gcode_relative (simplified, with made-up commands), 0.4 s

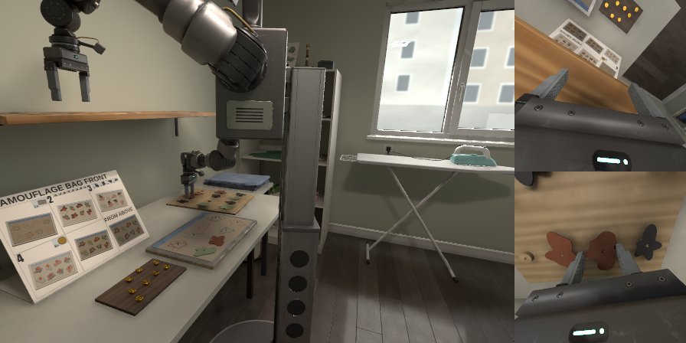R 412 -582 31, 0 0 -100, 18 98 0, 55. L 550 99 539, 0 0 -100, 0 100 0, 110. Base. Camera 14 881 524, 1 -97 -23, -100 -2 2

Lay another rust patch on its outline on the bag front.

T1 G91 G1 X-6.1 Y41.0 Z28.3 A-0.1 B-0.1 C10.8 S45.9
